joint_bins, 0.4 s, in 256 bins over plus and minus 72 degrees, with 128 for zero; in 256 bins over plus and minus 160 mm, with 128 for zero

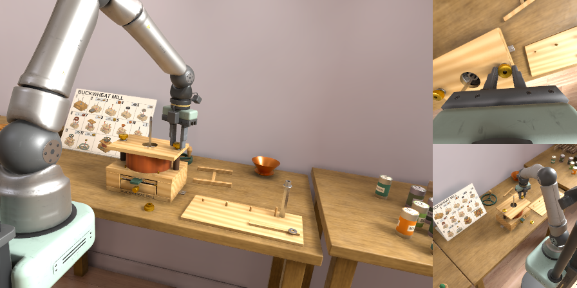R joints 3 23 -23 109 11 50 166, 478 -178 180, 0 0 -100, -31 -95 0, 30. Torso joints 518. Base. Camera -475 -470 499, 94 16 -30, 20 -98 10

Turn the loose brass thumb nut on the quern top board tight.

128 128 128 128 128 128 129 105 128 128 128 128
